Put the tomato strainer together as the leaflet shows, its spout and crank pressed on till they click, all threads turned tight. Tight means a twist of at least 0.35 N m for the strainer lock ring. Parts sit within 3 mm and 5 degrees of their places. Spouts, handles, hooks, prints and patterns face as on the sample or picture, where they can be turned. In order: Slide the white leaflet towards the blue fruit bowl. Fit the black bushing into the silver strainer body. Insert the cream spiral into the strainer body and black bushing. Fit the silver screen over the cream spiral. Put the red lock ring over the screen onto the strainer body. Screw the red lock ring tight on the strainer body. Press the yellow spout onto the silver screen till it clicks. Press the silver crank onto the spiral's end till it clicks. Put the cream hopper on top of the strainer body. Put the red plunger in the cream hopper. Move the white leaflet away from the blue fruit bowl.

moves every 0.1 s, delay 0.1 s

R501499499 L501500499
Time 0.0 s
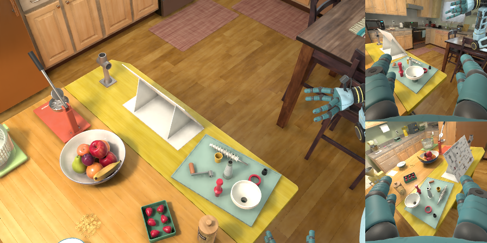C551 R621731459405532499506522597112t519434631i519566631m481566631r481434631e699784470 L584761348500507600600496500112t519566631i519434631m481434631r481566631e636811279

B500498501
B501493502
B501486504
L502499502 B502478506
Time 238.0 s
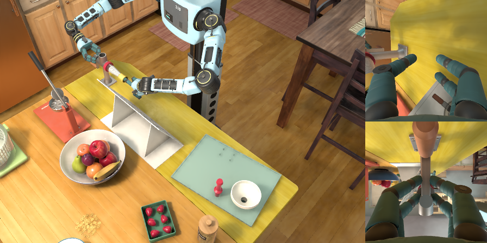C551 R384811616564545438570500571008t519488631i519512631m481515631r481484631e409766694 L439825572459570559559570459031t518524631i519477631m481408615r481524631e530759518

Lm500499498
Lm500498498
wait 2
L501499501
R502499500
R503499499 L500499502
R504499498500499500500 L499499503
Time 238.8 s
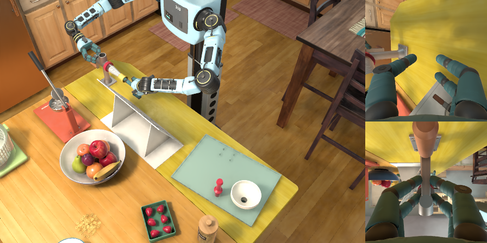C551 R384811615564545438570500571008t519488631i519512631m481515631r481484631e409766694 L439825572459570559559569459031t518524631i519477631m481407614r481524631e530759519

R505499497 L498499503
R505499497 L497499504
R505499497t500521490i500465475 L497499505
R506499496t500524487i500461470m500460471r500539474 L496499506
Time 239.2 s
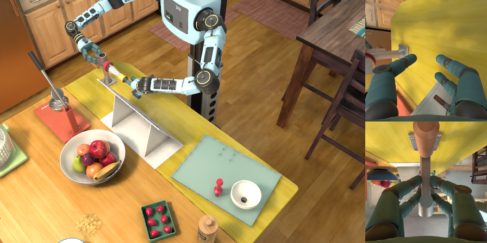C551 R385811615564545438570500572008t519488630i519512631m481515631r481484631e409766694 L438825573458569559559570459031t518524631i519477631m481407614r481524631e530759519

R507500495t500527485i500458465m500457466r500542470 L495499507
R509499494t500530482i500456461m500454462r500545465 L494499507
R509499493 L494499508e486497501
R510499492t499532479i500457464m500456465r500545464 L494498508e485496501
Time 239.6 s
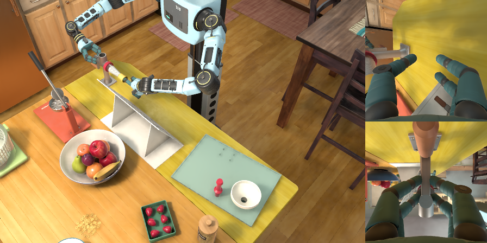C551 R385811614564545438570499571008t519488630i519512630m481515630r481484631e409766694 L437825573456568559558572461031t518524631i519477631m481407614r481524631e530760519

R510499492 L494498508e483495501
R511499492 L494498508
hold
hold
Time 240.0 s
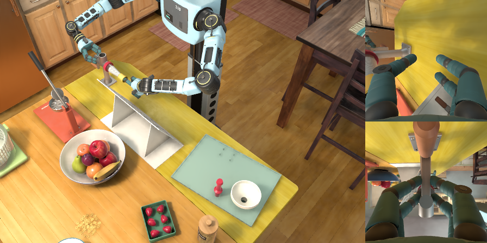C551 R385811614564546438570499571007t518488630i519512630m481515630r481485631e409766694 L437825574455566560557573462031t518524631i519477631m481408615r481524631e530760519

hold
L494499508
hold
hold
L493498509
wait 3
R510499492
L495498508
R509499494 L496499506
R508499495 L498499504
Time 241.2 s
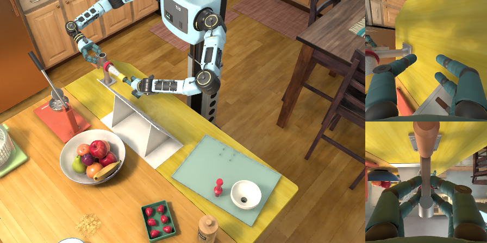C551 R385811614564546438570499571007t518488630i519512630m481515630r481485631e409766694 L437825574454565560557574463031t518524631i519477631m481408616r481524631e531760519

R506499496 L499499502
R505499498 L501499501
R503499500 L503499499
R501499501 L504499498497502497500
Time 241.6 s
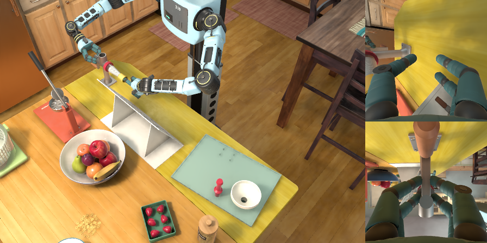C551 R385811615564546438570499572007t518488630i519512630m481515630r481485631e409766694 L437825574456567560557572462031t518524631i519477631m481408615r481524631e530760519

R500499502 L504499498
R500498503
R500498503t501527483i500461471m500460472r500540472
R499498503t501526485i500463473m500461474r500539474
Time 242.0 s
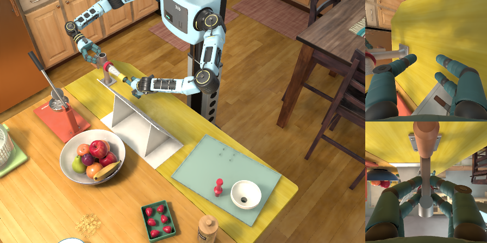C551 R385811615564545438569500572008t518488630i519512630m481515631r481485631e409766694 L438825573458569559559570459031t518524631i519477631m481406614r481524631e529759519

Rt500529482i500459468m500458469r500542469
R499499503t500532479i500457463m500455464r500545464 L501499500
hold
hold
hold
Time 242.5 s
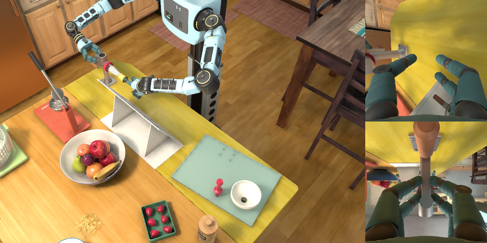C551 R385811615564545438569500572008t518488630i519512630m481515631r481485631e409766693 L438825572459570559559570459031t518524631i519477631m481406614r481524631e529759519

hold
hold
L500499502
hold
hold
L500499502
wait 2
L501499501
R500499503 L502499500
L503499499
R501499502 L505499497
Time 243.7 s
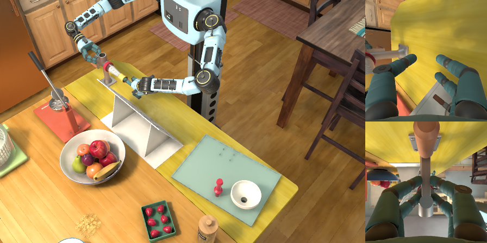C551 R385811615564545438569500572008t519488630i519512630m481515631r481485631e409766694 L438825572458569559559570459031t518524631i519477631m481406614r481524631e530759519

L506499496
R502499501 L506499496
L505499497
L504499498
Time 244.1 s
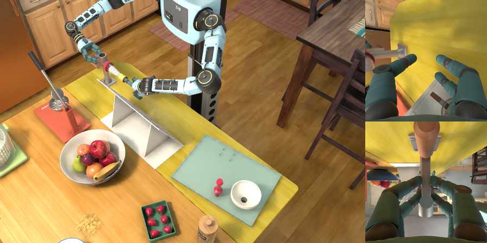C551 R385811615564545438569500572008t519488630i519512630m481515631r481485631e409766694 L440825571459570559559570459031t518524631i519477631m481407614r481524631e531758518

hold
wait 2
L502500500
L501500501m500499499
L500501503
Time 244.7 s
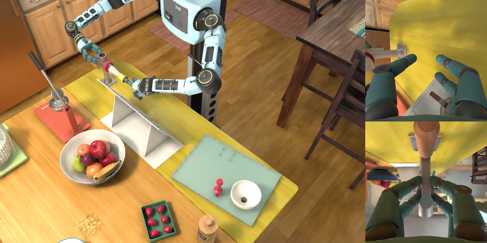C551 R385811615564545438569500572008t519488630i519512630m481515631r481485631e409766694 L440825571459570558559569458031t518524631i519477631m481406614r481524631e532758518

L499501503
L499500503
L501500501
Lm500501501
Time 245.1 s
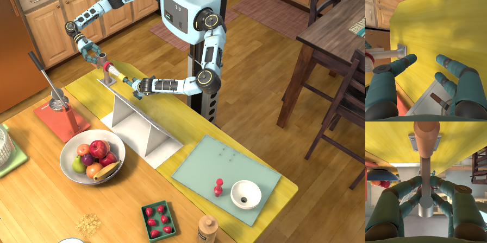C551 R385811615564545438569500572008t519488630i519512630m481515631r481485631e409766694 L440825571459570559559570459031t518524631i519477631m481406613r481524631e531759518

L504500498m500502502
L505499498m500501500
L505499497m500499499
Lm500499499
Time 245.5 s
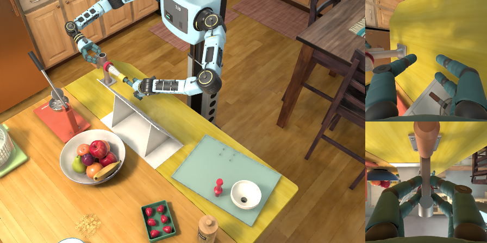C551 R385811615564545438569500572008t519488630i519512630m481515631r481485631e409766694 L440825571458570559559570459031t518524631i519477631m481406614r481524631e532759518

hold
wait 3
L503499500
L503500499
hold
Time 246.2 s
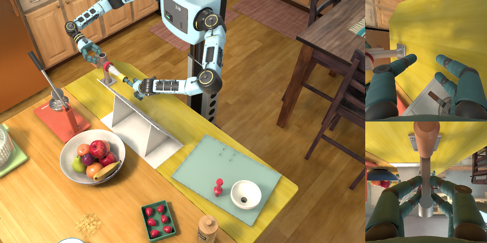C551 R385811615564545438569500572008t519488630i519512630m481515631r481485631e409766694 L441825570459570559559570459031t518524631i519477631m481406613r481524631e533759518

hold
hold
Rt500525486i500464475m500463475r500537476 L503499499
Rt500509496i500486494m500486494r500514494 L505499498
Rt500499500i500501500m500501500r500499500 L508498495
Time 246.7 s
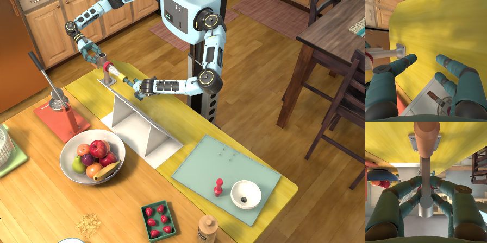C551 R385811615564545438569500572008t519488630i519512630m481515631r481484631e409766694 L441825570459570559559570459031t518524631i519477631m481406613r481524631e533759518

Rt500497500i500503500m500503500r500497500 L510498492
Rt500495500i500505500m500505500r500496500 L513498489m500501500
Rt500486500i500514500m500512500r500489500 L515499486m500502501
Rm500509500r500488499 L515499487m500502502
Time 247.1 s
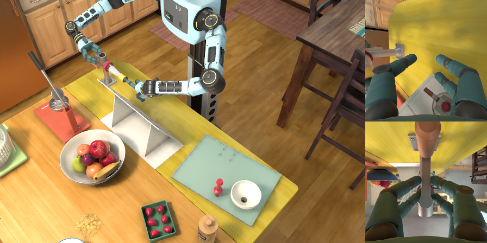C551 R385811615564545438569500572015t519485630i519516631m481518631r481480631e409766694 L444825567458570559559570459031t518524631i519477631m481406613r481524631e536758518

Rt500492501i500509500r500494500 L514499488
Ri500503500r500499500 L510499492
R501499500 L507499495
hold
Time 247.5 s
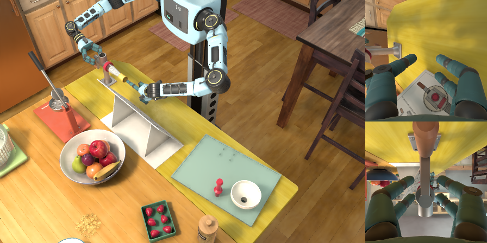C551 R385811615565545438569500572039t519473631i519527631m481527631r481472631e409766694 L449825563458569559559570459031t518524631i519477631m481407615r481524631e541757517

hold
hold
R500498502 L503498498t500506500i500493500m500524514r500506500
R498496504 L506496495499500499500m500538516
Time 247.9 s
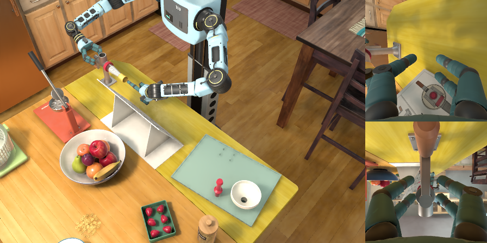C551 R385811615565545438569500572038t519473631i519527631m481527631r481472631e409766694 L449825562458570559559570459032t518524631i519476631m481408615r481524631e542757517

R494494508 L513492487497501498500e508489497
R490491511 L521489479495502497500m500522505e514483496
R488488516 L531486467491503494500m500515501
R489484522 L539484459488503492500m500513500
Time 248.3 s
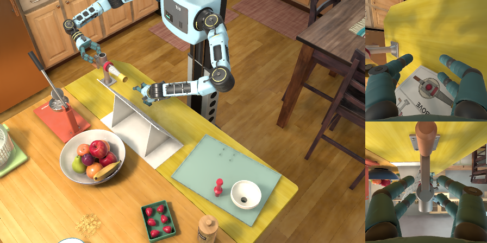C551 R382809618565545438569500572038t519473631i519527631m481527631r481472631e408765694 L454822556461573556560567455043t518530631i519470631m481444631r481530631e545753516

R494481528 L544483452485504489500m500512500
R499479532 L546484449483504488500m500512500
R505477536 L547485448482505488500m500512500
R509476538 L548486447481505488500m500512500
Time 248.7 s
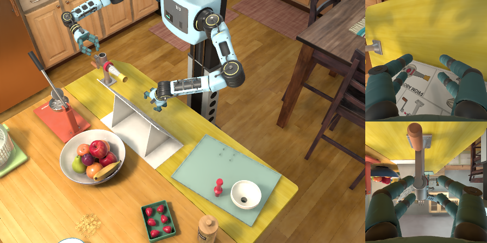C551 R380802627564545438569500572038t519473631i519527631m481527631r481472631e409761699 L469817539473586543564550442044t518530631i519470631m481459631r481530631e556745516

R510478536 L548487447481505487500t500498500i500504499m500502500r500496500
R510480531 L548488446481505487500t500501500i500500499m500506500r500501500
R507486522 L548490445482505487500t500501500i500499500r500501500
R505490515 L549491445482505487500
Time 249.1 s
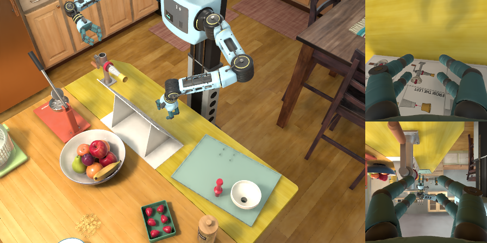C551 R383795638564545438570500572038t519473631i519527631m481527631r481472631e412754711 L484813522485595526566529431041t518529631i519471631m481465631r481529631e565740518

L549492445481504487500
L549493446481504487500
L549494446481505487500
L549495446481505487500
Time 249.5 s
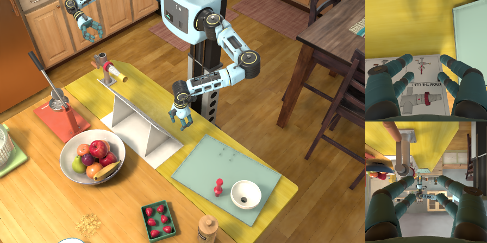C551 R384793642564545438569500572038t519473631i519527631m481527631r481472631e413752714 L503810500502600502564500423045t518531631i519470631m481469631r481530631e572737521

L549496445481505487500
L549497445481505487500
L549498446481505487500
L549498446481505487500
